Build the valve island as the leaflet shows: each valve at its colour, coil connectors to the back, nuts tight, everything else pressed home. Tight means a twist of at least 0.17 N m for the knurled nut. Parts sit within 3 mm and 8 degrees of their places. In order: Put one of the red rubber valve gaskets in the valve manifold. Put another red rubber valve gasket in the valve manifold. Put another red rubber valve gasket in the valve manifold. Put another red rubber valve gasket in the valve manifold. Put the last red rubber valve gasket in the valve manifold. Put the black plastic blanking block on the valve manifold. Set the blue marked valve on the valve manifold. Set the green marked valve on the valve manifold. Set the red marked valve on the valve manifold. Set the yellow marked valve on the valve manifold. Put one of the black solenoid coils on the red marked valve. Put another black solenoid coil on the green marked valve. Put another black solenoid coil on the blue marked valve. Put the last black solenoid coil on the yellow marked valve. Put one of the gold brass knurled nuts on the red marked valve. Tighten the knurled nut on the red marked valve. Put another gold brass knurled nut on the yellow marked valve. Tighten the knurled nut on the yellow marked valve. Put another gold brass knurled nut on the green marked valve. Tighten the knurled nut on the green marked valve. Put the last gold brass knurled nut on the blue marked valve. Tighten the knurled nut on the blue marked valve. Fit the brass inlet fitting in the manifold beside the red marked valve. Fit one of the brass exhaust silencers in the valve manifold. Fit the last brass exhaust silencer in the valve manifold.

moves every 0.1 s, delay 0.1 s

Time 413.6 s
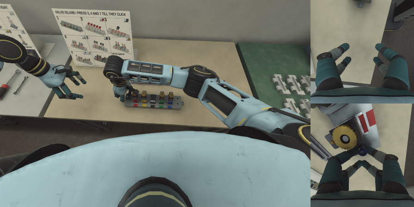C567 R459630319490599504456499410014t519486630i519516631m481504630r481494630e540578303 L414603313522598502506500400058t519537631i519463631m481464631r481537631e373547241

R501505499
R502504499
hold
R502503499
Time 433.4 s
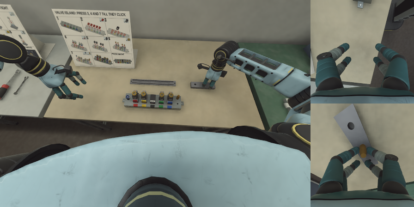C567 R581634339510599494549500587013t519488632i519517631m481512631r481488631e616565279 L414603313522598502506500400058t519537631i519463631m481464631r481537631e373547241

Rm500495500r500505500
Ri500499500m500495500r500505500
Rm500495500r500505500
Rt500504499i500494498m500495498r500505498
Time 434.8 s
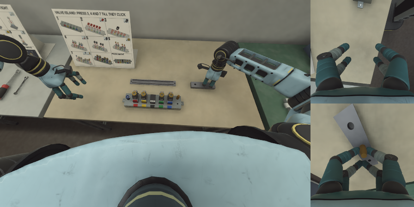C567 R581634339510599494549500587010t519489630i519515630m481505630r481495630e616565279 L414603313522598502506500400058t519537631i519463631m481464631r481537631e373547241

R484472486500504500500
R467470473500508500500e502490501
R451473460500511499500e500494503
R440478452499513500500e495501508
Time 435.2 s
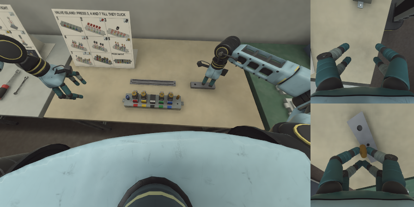C567 R573626334510599494555499584010t519489630i519515630m481505630r481495630e617562278 L414603313521598501506500400058t519537631i519463631m481464631r481537631e373547241

R435483447499514500500
R433486446499514500500
R434488446499515500500
R436492448499514500500
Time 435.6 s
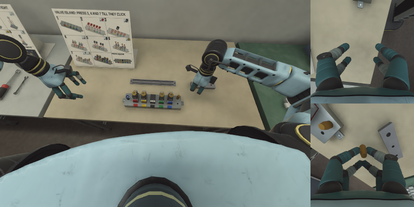C567 R553620318510599493566499575010t519489630i519515630m481505630r481495630e614565283 L414603313521598501506500400058t519537631i519463631m481464631r481537631e373547241

R445501454499512501500
R456510463499510501500
R472516476
R485517487
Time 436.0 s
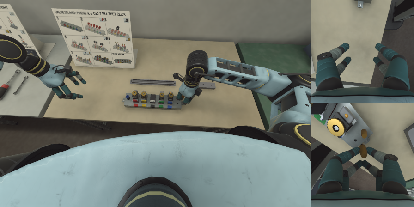C567 R538622306509599491575499567010t519489630i519515630m481505630r481495630e606572289 L414603313522598501506500400058t519537631i519463631m481464631r481537631e373547241

R495512494
R499507497
hold
hold
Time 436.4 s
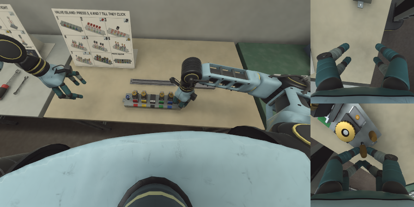C567 R536625304508599491575500566010t519489630i519515630m481505630r481495630e605573289 L414603313522598502506500400058t519537631i519463631m481464631r481537631e373547241

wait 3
R500500499502500499500
R499502498504500496500
R498504498506500495500
R498506498505500495500
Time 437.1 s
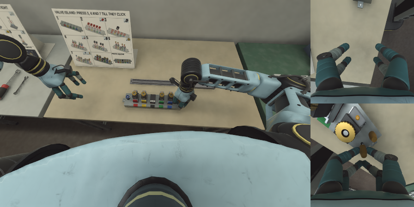C567 R536626305509599492575498566010t519489630i519515630m481505630r481495630e605573289 L414603313522598502506500400058t519537631i519463631m481464631r481537631e373547241

R499506498
R500507498502500499500
R501507499
R501506499
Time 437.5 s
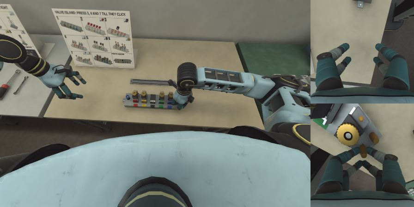C567 R536628304513599496575492565010t519489630i519515630m481505630r481495630e603575290 L414603313522598502506500400058t519537631i519463631m481464631r481537631e373547241

R500505499
hold
hold
R501500499
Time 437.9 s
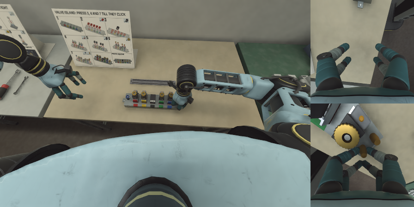C567 R535629304513599497575492565010t519489630i519515630m481505630r481495630e603575290 L414603313522598502506500400058t519537631i519463631m481464631r481537631e373547241

hold
hold
hold
R500502499
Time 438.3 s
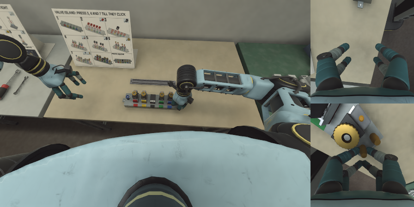C567 R536629304513599497575492565010t519489630i519515630m481505630r481495630e603575290 L414603313522598502506500400058t519537631i519463631m481464631r481537631e373547241

R500503499
R500505499
R501505499
R501505499
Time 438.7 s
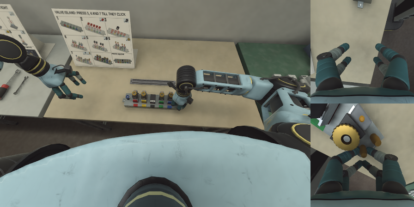C567 R535631304513599497575492565010t519489630i519515630m481505630r481495630e603576290 L414603313522598502506500400058t519537631i519463631m481464631r481537631e373547241

R500505500
R500504500
R500503500
hold
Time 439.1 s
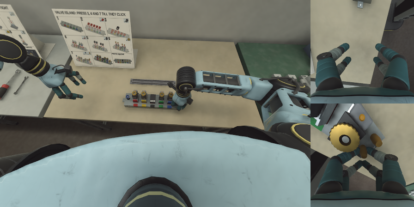C567 R536631304513599497575492565010t518489629i519515630m481505630r481495630e603576290 L414603313522598502506500400058t519537631i519463631m481464631r481537631e373547241

hold
R500501500t500507497i500487495m500488494r500512494
R500499500t501500500i500501500m500499500r500499500
Rt500498500i500502500m500502500r500498500
R500499500t500496500i500504500m500504500r500496500
Rt500489500i500510500m500514500r500486500
Rt500488501i500510500m500514500r500486500
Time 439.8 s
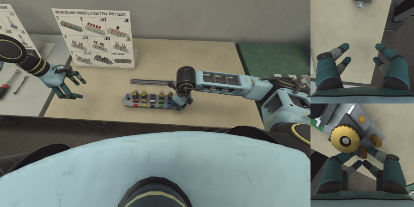C567 R535631304513599497575492565017t519486630i519519631m481508630r481492630e603576290 L414603313522598501506500400058t519537631i519463631m481464631r481537631e373547241

Rt500493501i500505500m500512500r500488500
Ri500499500m500507500
Rr500497500
hold
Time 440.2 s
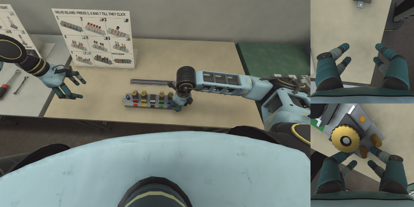C567 R535631304513599497575492565031t519477631i519524631m481522631r481478631e603576290 L414603313522598502506500400058t519537631i519463631m481464631r481537631e373547241

R501498499
R501490499
R503480500
R515467505
R530458511500500501500
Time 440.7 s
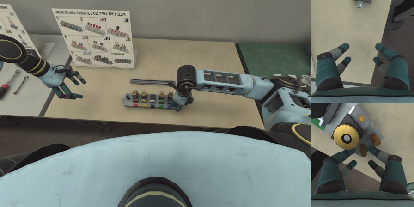C567 R536629304513599497575492565030t519477631i519523631m481523631r481478631e603575290 L414603313522598502506500400058t519537631i519463631m481464631r481537631e373547241

R549458519500500502500
R564463524499500503500
R573468527499500504500
R577470529499500504500
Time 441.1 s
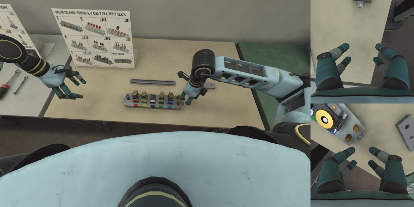C567 R550615310511599496575494565030t519477631i519523631m481523631r481478631e617563280 L414603313522598502506500400058t519537631i519463631m481464631r481537631e373547241

R577471529500500504500
R575472528500500503500
R567476525500500503500
R557481521
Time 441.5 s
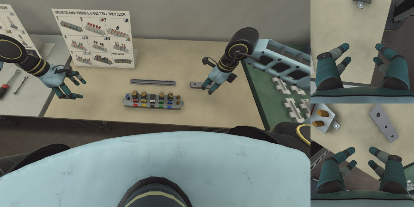C567 R574607319506600496576499565030t519477631i519523631m481523631r481478631e624552265 L414603313522598502506500400058t519537631i519463631m481464631r481537631e373547241

R541490515
R527498510
R514502504
R507502501
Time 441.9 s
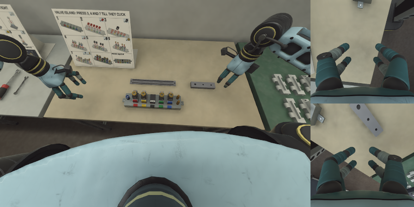C567 R586603324504600495576500566030t519477631i519523631m481523631r481478631e625550262 L414603313522598502506500400058t519537631i519463631m481464631r481537631e373547241

hold
hold
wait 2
R499500499500500501500
hold
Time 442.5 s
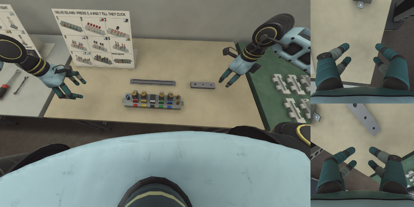C567 R588604324505600496576499565030t519477631i519523631m481523631r481478631e626550261 L414603313521598502506500400058t519537631i519463631m481464631r481537631e373547241

hold
hold
hold
hold
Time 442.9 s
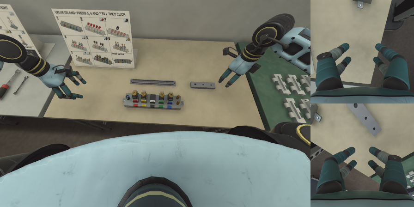C567 R588604324504600496576500565030t519477631i519523631m481523631r481478631e626550261 L414603313521598502506500400058t519537631i519463631m481464631r481537631e373547241

hold
hold
hold
hold
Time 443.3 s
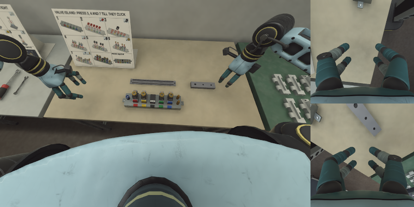C567 R588604324504600496576500565030t519477631i519523631m481523631r481478631e626550261 L414603313521598502506500400058t519537631i519463631m481464631r481537631e373547241

done
